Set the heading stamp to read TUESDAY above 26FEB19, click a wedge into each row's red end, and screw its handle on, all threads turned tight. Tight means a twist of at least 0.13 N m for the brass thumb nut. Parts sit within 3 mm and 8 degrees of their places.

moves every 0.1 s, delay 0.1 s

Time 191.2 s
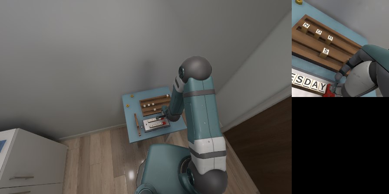C556 R531713345489599493504507600003t515534624i516559625m506544574e540571319 E514556

R500473499t500500501
R501474499t500502499
R500484501
R500494501
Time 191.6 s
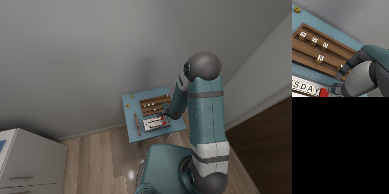C556 R532703345489599495504506600003t516533625i516559625m506544574e541563313 E514556

Rt499500500
R500499500
hold
hold
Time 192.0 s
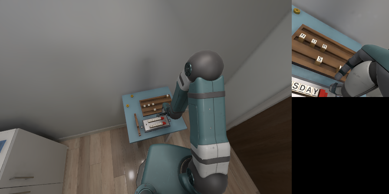C556 R531702345489599494504506600003t515534624i516559625m506544574e541561311 E514556

hold
Rt500496501i500507502m500500504
Rt500483502i501519503m499503520
Rt500466501i503531502m498524542
Rt501462499i505533499m499548546
Rt501470497i505522498m501558531
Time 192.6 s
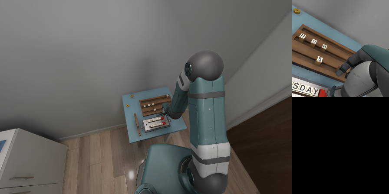C556 R531702345489599494504506600027t515520627i517576628m505546595e541561311 E514556

Ri505515497
Rt500492498i503509498
Rm501508499
Ri501504499
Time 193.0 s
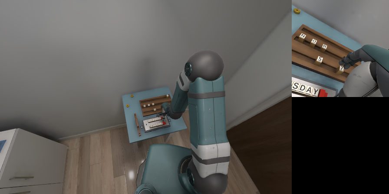C556 R531702345489599494504506600096t516490624i523602625m506603626e541561311 E514556

R497500499499497499500t500514501i501487501m500489500
R491500498498492496500t500511501i501488501m500488500
R479500496495481492500t500514501i500488500m500488500
R464501492491467486500t500510500i500491499m500488500
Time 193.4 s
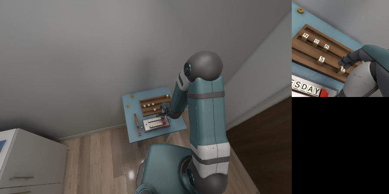C556 R530702344491599493499507600083t516498625i524594626m506597625e540561311 E514556

R457501490489460484500t500512500i500490500m500488500
R459500490491462485500t500502500i500499500m500499500
R463500490492466488500t500506500i500497500m500498500
R464500490492467489500t500499500i500500499m500499500
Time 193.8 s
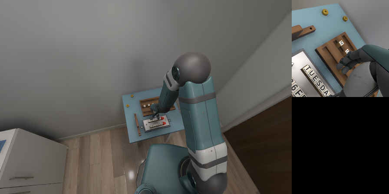C556 R516703340520596482454525585061t516509625i524585626m506585625e529559307 E514556

R464501490492468489500t500504500i500496500m500495500
R465501489493468490500t500501500i500497500
R466501488493468491500t500502500m500499500
R467501488493467491500m500498500
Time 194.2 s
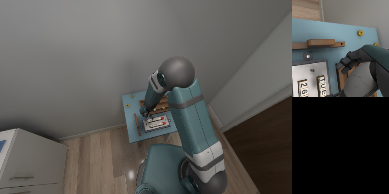C556 R502703337543590487425543551058t516511625i524583625m506583626e519560304 E514556

R465501488493465491500t500502500i500498500
R462501486491462491500t499501500i500499500
R465502487491465492500t500503500i500498500m500498500
R476505491494476494500t499500500i500501500m500500499
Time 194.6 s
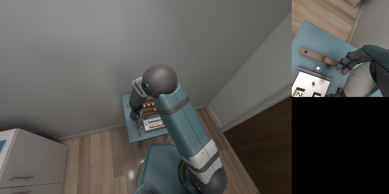C556 R488703332557582504418557503054t516512625i524581625m506582626e507565300 E514556

R488507496497487497500
R496508499t500499500i500501500m500501500
R500507500
R501505500
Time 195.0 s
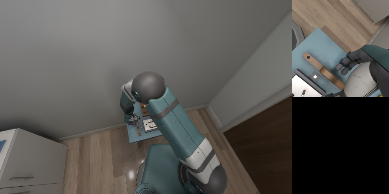C556 R481705330559579514423561479054t515513625i524582625m506581625e501570300 E514556

hold
R501500500500500500500
R500500500
R500500500
hold
R500502500t500505500i500495500m500495500
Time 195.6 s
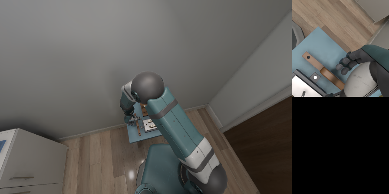C556 R481706330560579513423561480055t515512625i524582625m506582625e500570300 E514556

R500506500
R500513500i500495500m500495500
R500520500t500504500i500495500m500495500
R500523500t500504500i500495500m500495500
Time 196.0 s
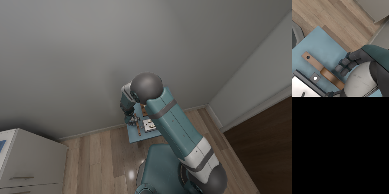C556 R481709330560579513423561480046t515516625i524577625m506577625e499573301 E514556

R501522500t500504500i500495500m500495500
R501517500t500505500i500495500m500495500
R501509500t500505500i500495500m500495500
R500503500t500505500i500495500m500495500
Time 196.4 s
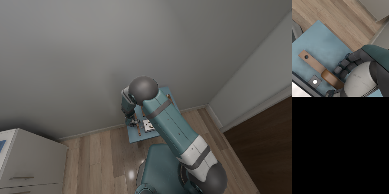C556 R481718330560579513423561480036t515521625i524571625m506571625e497580304 E514556

Rt500506500i500495500m500495500
Rt500506500i500495500m500495500
Rt500506500i500495500m500495500
Rt500506500i500495500m500495500
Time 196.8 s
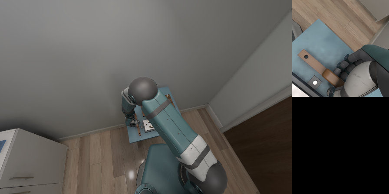C556 R481719330560579513423561480024t516527625i524565625m506566625e497580304 E514556

Rt500501500i500495500m500495500
Ri500494500m500494500
R500500500t500505498i500498499m500499499
Rt500512497i499498499m500498498
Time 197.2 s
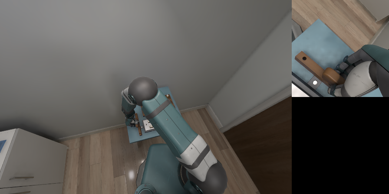C556 R481719330559579513423561480016t515529625i524560626m506560626e497580304 E514556

Rt501517495i499497498m500497497
Rt501516495i499494498m500494497
Rt501513496i499493497m499493497
Ri499492497
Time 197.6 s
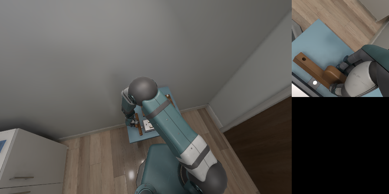C556 R481719330559579513423561480012t515534624i524561625m507561625e497580304 E514556

hold
Rm500493497
hold
hold
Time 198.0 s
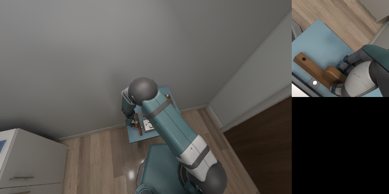C556 R481719330559579513423561480012t515534624i524561625m506561625e497580304 E514556

hold
hold
R500499500
R500494500
R500484500
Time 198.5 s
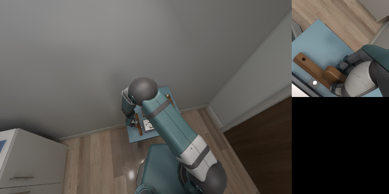C556 R481719330559579513423561480012t515534624i524561625m507561625e497580304 E514556

R501475500
R501469500
R503468500501503501500
R509471501503510503500
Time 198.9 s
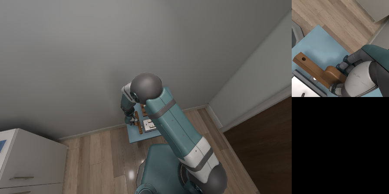C556 R481708330559579514423561480012t515534624i524561625m507561625e500573301 E514556

R519479502506521506500
R531488504509535510500
R537494505510541512500
R534497504509537512500t502513496
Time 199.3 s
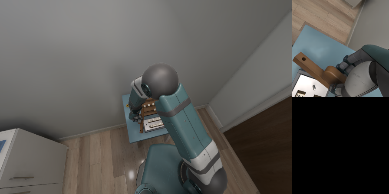C556 R491701331553585500416552518012t515534624i524561625m507561625e509562299 E514556

R529499503508531511500
R527499503507529511500
R533499503508533513500
R543499503510543518500
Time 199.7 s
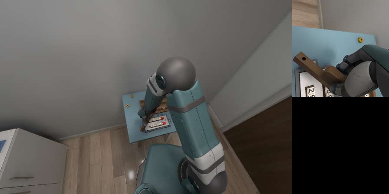C556 R502700331535593489428534561012t516534624i524561625m507561625e518557300 E514556

R546499503511545520500
R539499502510537517500
R526500501507524512500
R514501501503512506500
